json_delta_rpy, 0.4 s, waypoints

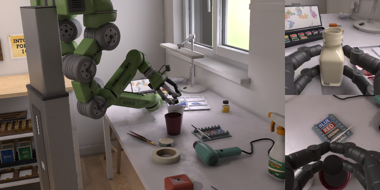R 390 -272 176, 52 -48 -71, -76 -65 -11, 0, tips 19 -9 140, 18 3 138, -18 21 146, -18 -22 145. L 571 170 42, 64 75 -18, 76 -65 0, 27, tips 19 21 145, 18 -22 146, -18 -23 146, -18 22 146. Base. Camera -527 -1574 649, 48 84 -27, 86 -51 -5

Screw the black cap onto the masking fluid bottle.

{"right": {"position": {"x": 1.2, "y": 3.8, "z": 0.3}, "rotation": {"roll": -0.1, "pitch": 0.0, "yaw": 0.0}, "grip": 0.12, "thumb": {"thumb_x": 0.0, "thumb_y": -3.6, "thumb_z": 1.4}, "index": {"index_x": 0.0, "index_y": 3.9, "index_z": 1.9}, "middle": {"middle_x": 0.0, "middle_y": -19.3, "middle_z": -6.3}, "ring": {"ring_x": 0.0, "ring_y": 19.3, "ring_z": -6.3}}, "left": {"position": {"x": -2.6, "y": 1.0, "z": 29.8}, "rotation": {"roll": 0.0, "pitch": -0.1, "yaw": 0.0}, "grip": 0.10, "thumb": {"thumb_x": -0.4, "thumb_y": -32.7, "thumb_z": -17.5}, "index": {"index_x": 0.0, "index_y": 45.8, "index_z": -28.2}, "middle": {"middle_x": 0.0, "middle_y": 46.9, "middle_z": -29.3}, "ring": {"ring_x": 0.0, "ring_y": -45.7, "ring_z": -27.9}}, "base": {"forward": -0.2, "left": -0.2, "turn_left": 0.0}}
